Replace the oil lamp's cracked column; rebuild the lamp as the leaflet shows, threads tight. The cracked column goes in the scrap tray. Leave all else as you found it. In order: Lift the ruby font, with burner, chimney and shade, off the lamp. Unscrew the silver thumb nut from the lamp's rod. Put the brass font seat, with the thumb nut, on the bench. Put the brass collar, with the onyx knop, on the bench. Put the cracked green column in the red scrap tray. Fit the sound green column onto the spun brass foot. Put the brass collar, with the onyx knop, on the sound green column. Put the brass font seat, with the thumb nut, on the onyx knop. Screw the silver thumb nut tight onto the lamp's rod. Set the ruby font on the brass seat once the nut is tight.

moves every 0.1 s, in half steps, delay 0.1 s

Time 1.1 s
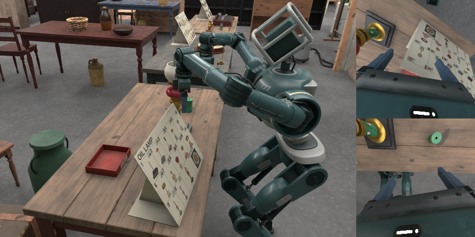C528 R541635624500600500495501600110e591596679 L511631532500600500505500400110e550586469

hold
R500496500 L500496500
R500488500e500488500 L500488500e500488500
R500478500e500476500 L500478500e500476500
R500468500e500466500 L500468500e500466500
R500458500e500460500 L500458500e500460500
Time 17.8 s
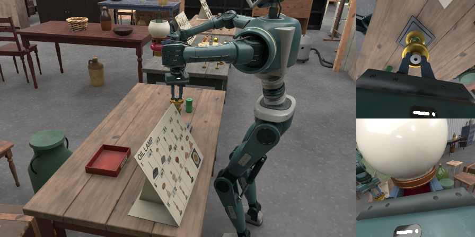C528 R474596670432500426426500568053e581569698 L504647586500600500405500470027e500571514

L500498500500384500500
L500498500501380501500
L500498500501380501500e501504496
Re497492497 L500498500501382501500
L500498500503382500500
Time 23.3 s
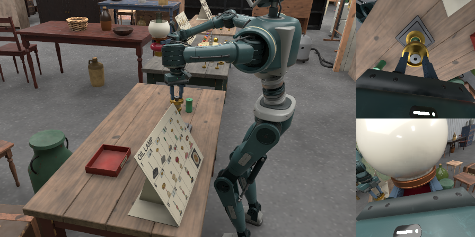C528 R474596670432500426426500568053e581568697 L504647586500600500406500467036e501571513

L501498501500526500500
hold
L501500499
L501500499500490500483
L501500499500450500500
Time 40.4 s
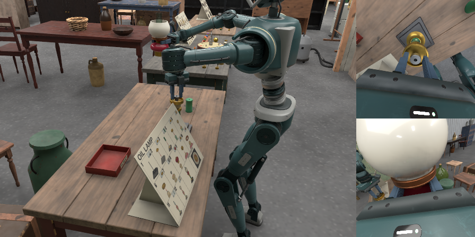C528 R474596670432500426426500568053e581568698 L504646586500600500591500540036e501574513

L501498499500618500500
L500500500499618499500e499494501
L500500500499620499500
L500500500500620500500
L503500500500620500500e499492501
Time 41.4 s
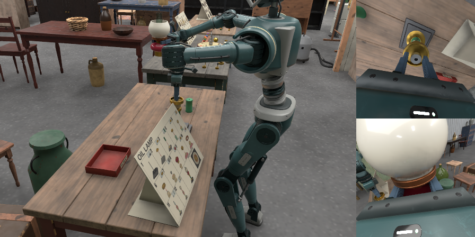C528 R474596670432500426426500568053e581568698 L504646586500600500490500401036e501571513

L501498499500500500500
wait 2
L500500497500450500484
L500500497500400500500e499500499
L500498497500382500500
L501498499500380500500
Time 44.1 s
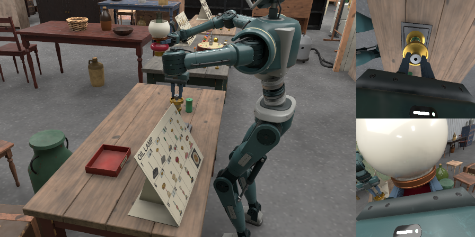C528 R474596670432500426426500568053e581568698 L504645585500600500406500534026e501577511

L500504497500500500540
L500506497500500500540
L500506497499502499540
L501502499500502500540
L503500500500500500538
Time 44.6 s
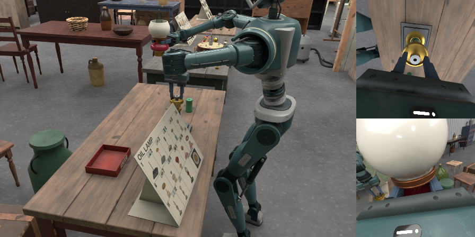C528 R474596670432500426426500568053e581568698 L504646585500600500406500533045e501577511

L503500500500508500500
L500500500499550501500
L500502500499592501500e499494504
L500512500500612500500
L500524500500616500500
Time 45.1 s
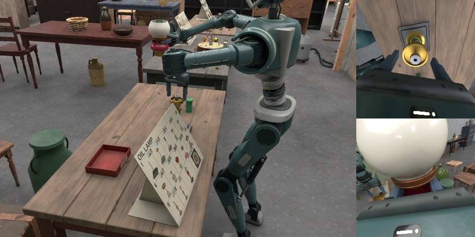C528 R474596670432500426426500568053e581568698 L504646585500600500431500572083e501577512

L501524499500616500500e499500507
L501516499500608500500e499496507
L500508500500568500500e499494501
L501502499500526500500e500502503
L500498500
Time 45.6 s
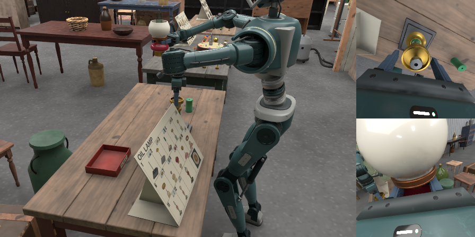C528 R474596670432500426426500568053e581568698 L504651585500600500507500600083e501576513

hold
L500500500500498500480
L501500501
L503500503
hold
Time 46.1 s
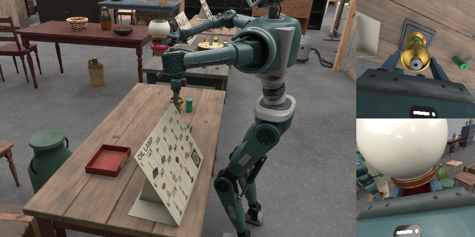C528 R474596670432500426426500568053e581568698 L504651585500600500508500600072e501577513

L503498500
hold
L503498500500500500493
L503492500500500500504
L503482500
L501466501
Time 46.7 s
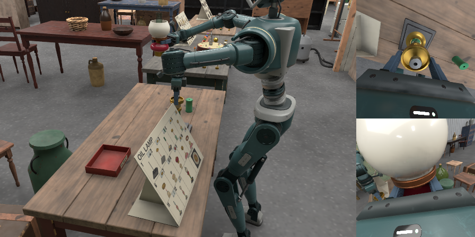C528 R474596670432500426426500568053e581568698 L504650586500600500508500600069e501577513

L504454504500504500500
L523452522500516500500
L543460547500528500500
L558480567500534500500e483488575
L565500574500536500500e487496591
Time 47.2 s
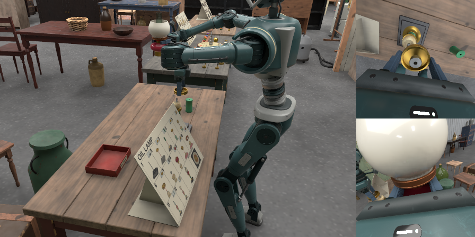C528 R474596670432500426426500568053e581568698 L511640593500600500523500597069e500573517

L568512577500536500500
L569520575501536501500
L565536571503536500500
L556554563501536499500
L545572552500536500500
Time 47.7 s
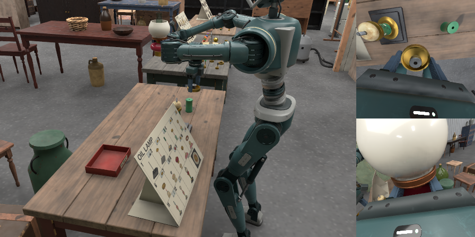C528 R474596670432500426426500568053e581568698 L528646613500600500554500584069e498576543

L535586539501536501500
L524596526501536501500
L516600518500536500500e519548532
L507602510500536500500e519546524
L503602503500536500500e519548515
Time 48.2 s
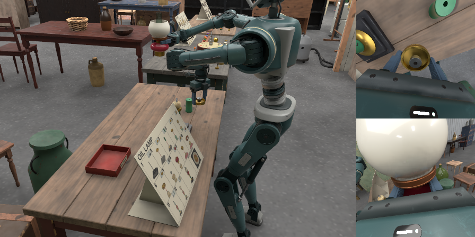C528 R474596670432500426426500568053e581568698 L536671621500600499579500561069e503589558

L500598500500536500500e520548514
L500588500501534501500e520542511
L499566499501522501500e517532508
L500542497
L500524500
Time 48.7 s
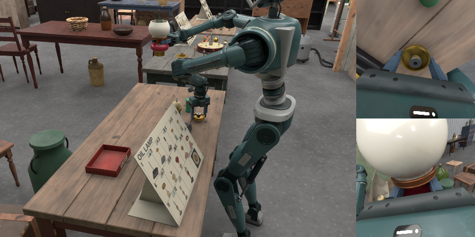C528 R474596670432500426426500568053e581568698 L536694622500600500593501538069e509601563

L500516500
L501508499
hold
L500502497
hold
L500502497500500500514
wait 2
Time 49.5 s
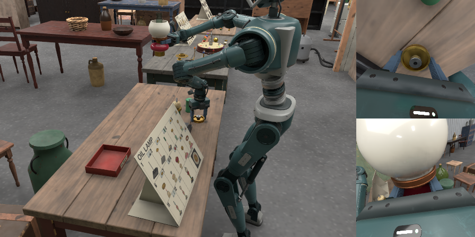C528 R474596670432500426426500568053e581568698 L536697622500600500593500538069e510603563

hold
L499498499
L503484500
L501464501
L500434500
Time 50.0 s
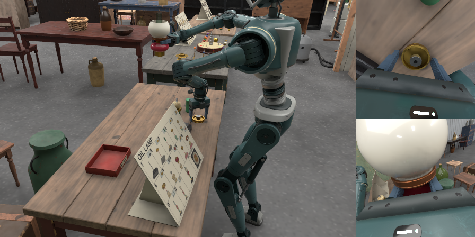C528 R474596670432500426426500568053e581568698 L536695622500600500593500538083e510602563

L500410497
L499396496
L497390494
L493390490e477430481
L488390486
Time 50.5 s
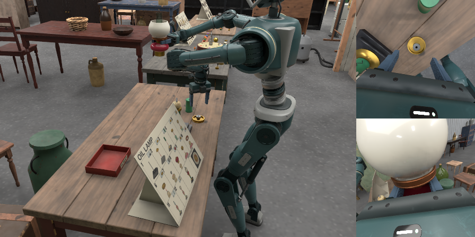C528 R474596670432500426426500568053e581568698 L535669621500600501593500538083e504589559

L484392479
L476396471
L464408457
L454424444
L441450432
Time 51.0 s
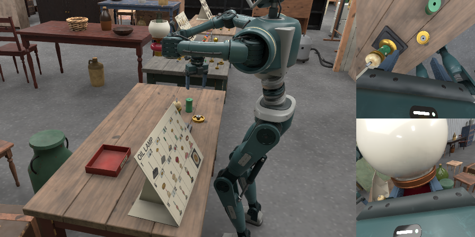C528 R474596670432500426426500568053e581568698 L528642613500600501593500538083e499572547

L434474422
L428492416e505490397
L429504418e511496402
L438518429e514504419
L451526441
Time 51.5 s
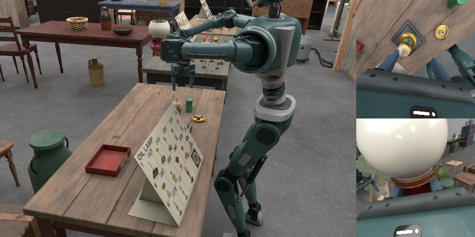C528 R474595670432500426426500568053e581568698 L510637592500600501593500538083e499568521

L471524466
L490518487
L500512497
hold
L500500500
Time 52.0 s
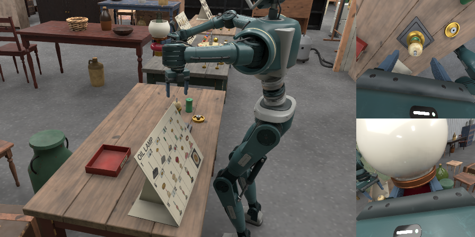C528 R474596670432500426426500568053e581569698 L505643586500600500593500538083e501570512

hold
L500500500500500500483
L500508500
L503522500
L503540500
L500554500
L500562500
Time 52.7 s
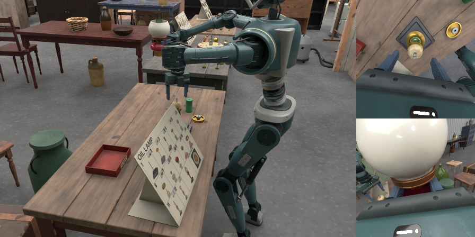C528 R474596670432500426426500568053e581569698 L505647586500600500593500538083e501572513

L501560499
L501544499
L500528500
L500514500
hold
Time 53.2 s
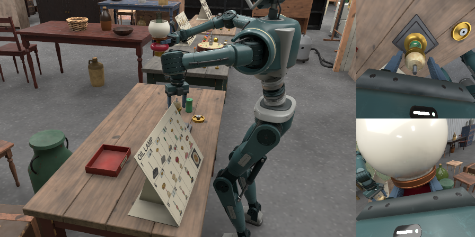C528 R474596670432500426426500568053e581569698 L504661586500600500593500538066e500579516

hold
L501498499500500500482
hold
hold
hold
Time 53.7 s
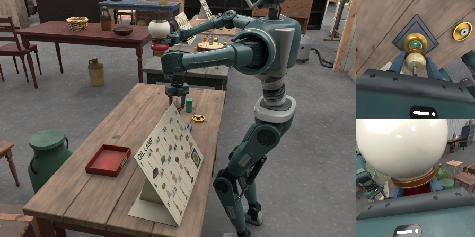C528 R474596670432500426426500568053e581569698 L504661586500600500593500538051e500579516

L501498501
L501488501
L501474501500500500496
L503454500
L503438500e500464492
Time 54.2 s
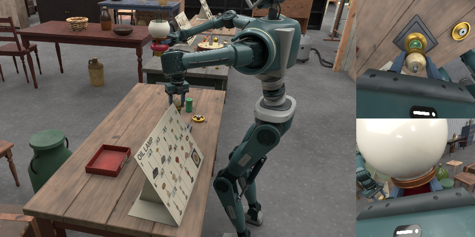C528 R474596670432500426426500568053e581569698 L504658586500600500593500538051e500578515

L503428500
L503428506
L501440534
L498458568
L496482593
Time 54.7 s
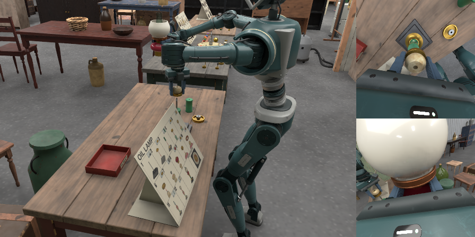C528 R474595669432500426426500568053e581569698 L505641591500600500593500538051e500570515

L496504605
L497524606
L497542598
L497566581
L498586562
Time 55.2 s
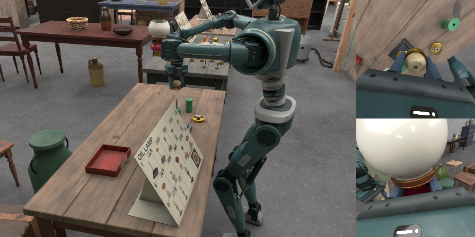C528 R474596670432500426426500568053e581569698 L503649619500600499593500538051e499576547

L498598542
L498606528e518554545
L499610516
L499610507
L499608501
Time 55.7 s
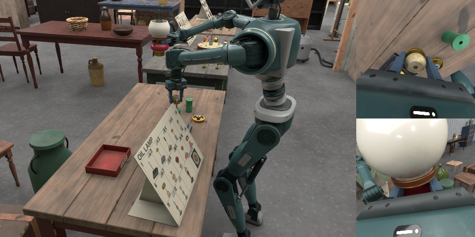C528 R474596670432500426426500568053e581569698 L503674627500600500593500538051e503588558

L499600499
L500576497
L500550497
L499532499
L499522499
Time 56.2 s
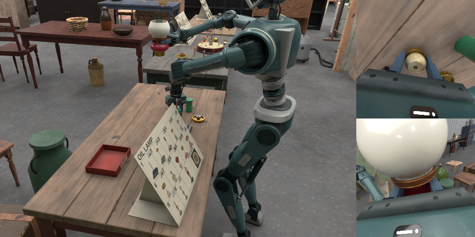C528 R474596670432500426426500568053e581569698 L503695627500600500593500538051e509601563

hold
L501502499
hold
hold
L501500499500500500515
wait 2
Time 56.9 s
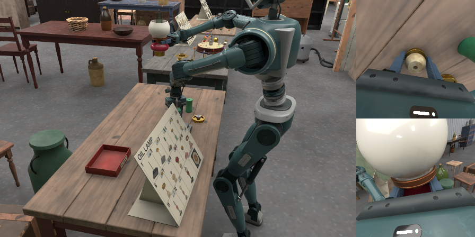C528 R474596670432500426426500568053e581569698 L503697627500600500593500538057e510603563

L500496500
L500484500
L500466500
L501440499
L500414497
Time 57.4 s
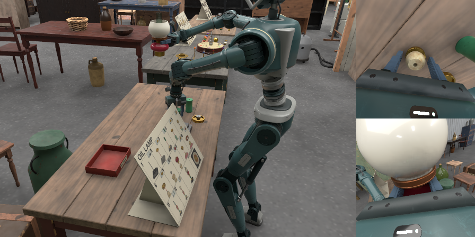C528 R474596670432500426426500568053e581569698 L503694627500600500593500538066e508601562

L500400497
L501396496
L503394491
L503394486
L501396479
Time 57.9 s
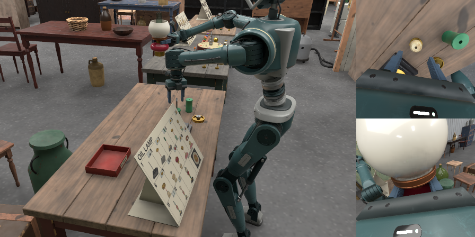C528 R474596670432500426426500568053e581569698 L503668626500600500593500538066e502586556

L501398470e487436465
L502404458
L503414442500502500500
L503438422
L504464407499502499500
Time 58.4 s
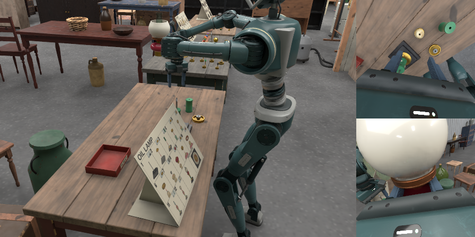C528 R474596670432500426426500568053e581569698 L503641616499600501593500537066e498570543

L505488397
L504504395499502499500
L503520411
L503528431
L502526460
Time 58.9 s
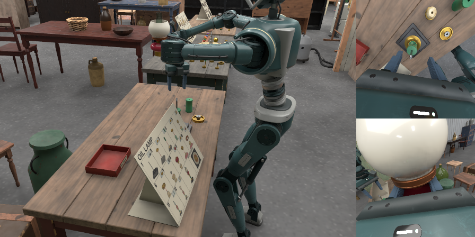C528 R474596670432500426426500568053e581569698 L504638591500600501593500536066e500569517

L501520484
hold
L500504500
hold
hold
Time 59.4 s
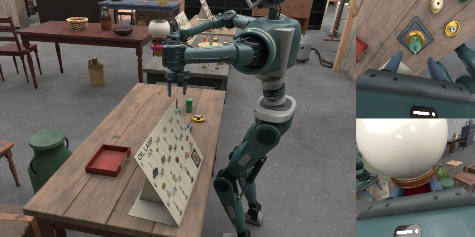C528 R474596670432500426426500568053e581569698 L505642586500600500593500536066e501571512

L500512500500500500491
L500528500
L500550500e497516509
L500568500
L500574500500502503500
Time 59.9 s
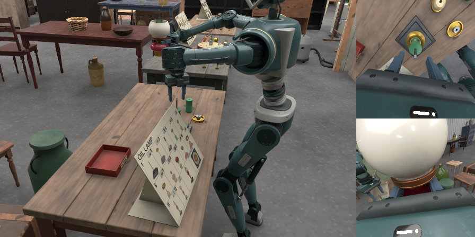C528 R474596670432500426426500568053e581569698 L504651586500600500593500536057e501573513

L501572499
L501556499
L500538500
L500518500
hold
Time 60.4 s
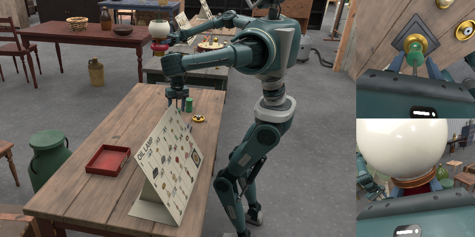C528 R474596670432500426426500568053e581569698 L504666586500600500594501535057e500581517

hold
L500498500500500500480
hold
hold
hold
L501498499
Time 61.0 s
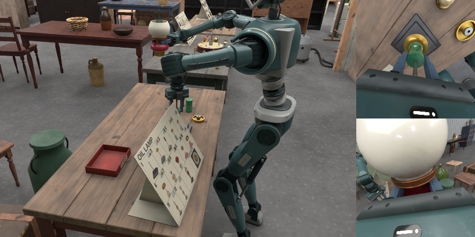C528 R474596670432500426426500568053e581569698 L504666586500600500594501535043e500581517

L501486499
L501470499500500500493
L500446500500500500504
L500428500e500460489
L501420499
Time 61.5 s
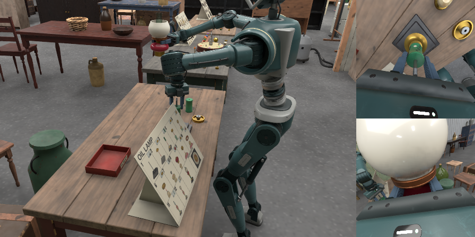C528 R474596670432500426426500568053e581569698 L504660586500600500594500535042e500579515

L501418499
L501418499
L501418499
L501420499
L499424496
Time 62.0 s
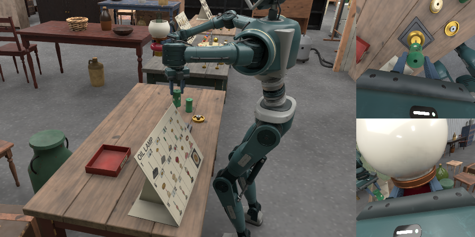C528 R474596670432500426426500568053e581569698 L504638586500600500594500535042e501568512

L474450481500498500500
L447484463e512494467
L430518452501496499500e515504459
L421538446e515518459
L420542439500496500500e514524466
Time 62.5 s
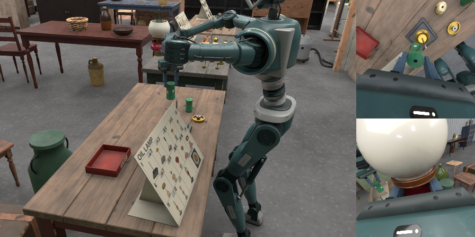C528 R474596670432500426426500568053e581569698 L492631577501600500593499537042e505566503

L420536436e514520469
L423532433e515512470
L423530430500498503500
L421526429
L423524428500498500500
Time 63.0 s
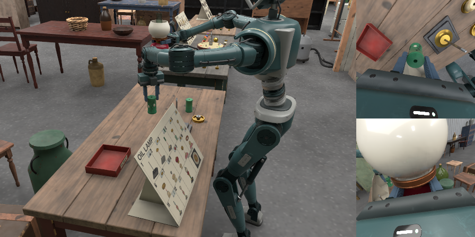C528 R474596670432500426426500568053e581569698 L473640561500600500592500539042e508570496

L423524428500498500500
L424524429
L427530429499498501500
L428538430500496500500
L434550439
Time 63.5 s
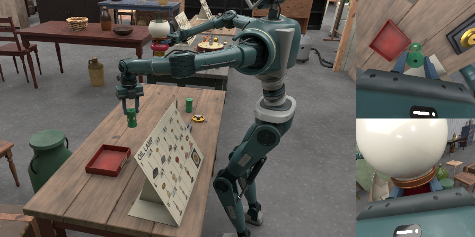C528 R474596670432500426426500568053e581569698 L451648542500600500592500540042e508574496

L441562446
L457570461
L474570478
L490550493
L497526500
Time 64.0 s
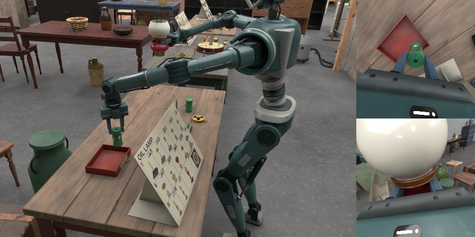C528 R474596670432500426426500568053e581569698 L438665529501600500591499541042e504584505

L500508503
hold
hold
hold
L501506499
L501520499
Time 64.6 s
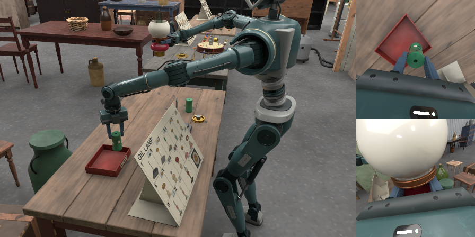C528 R474596670432500426426500568053e581569698 L437668529500600500591500541042e504586507

L500536500
L500546503
L501540501
L500530500
L501520499
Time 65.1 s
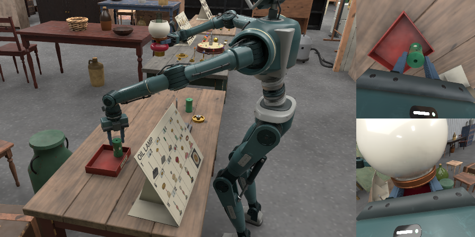C528 R474596670432500426426500568053e581569698 L437679529500600500591500541042e503593513

L501514501
hold
hold
hold
L501508499
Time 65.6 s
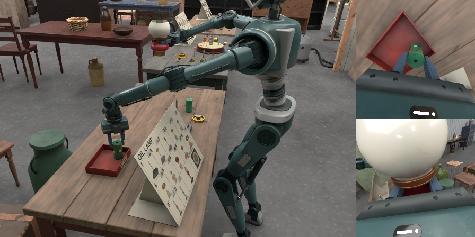C528 R475596670432500426426500568053e581569698 L437680529500600500591500541042e503593514

L501508499501500501518
hold
L501504499500500500500
L500496500
L500494500
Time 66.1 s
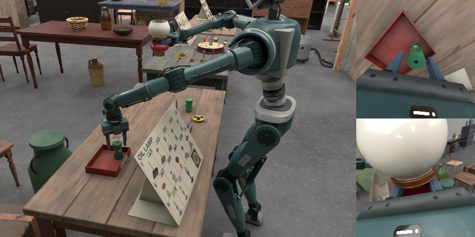C528 R474596670432500426426500568053e581569698 L437682529500600500591500542060e503594513

L500486500
L501472501
L506452514e501460476
L513442535
L525456563
